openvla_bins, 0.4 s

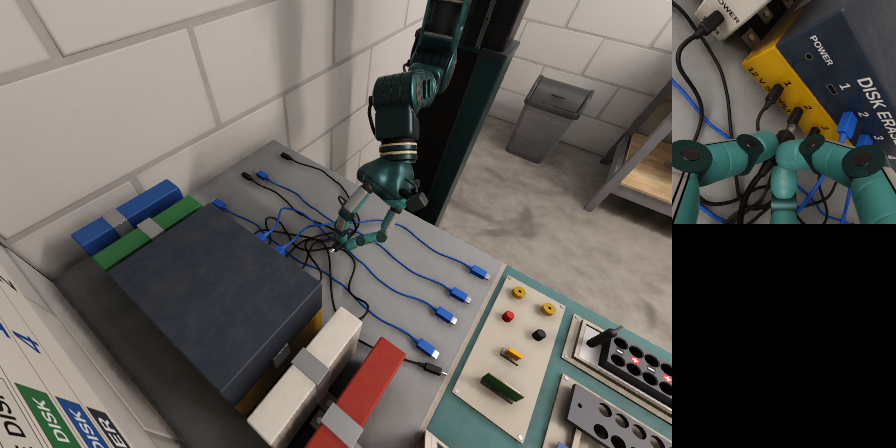R 12 23 532, -60 78 18, -79 -61 -2, 4, tips 0 -14 151, 3 1 146, -12 7 151. Base. Camera 542, 3 -64 -77

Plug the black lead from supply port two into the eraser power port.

123 146 119 129 116 115 0 128 126 129 131 129 130 124 129 130 128 128 128
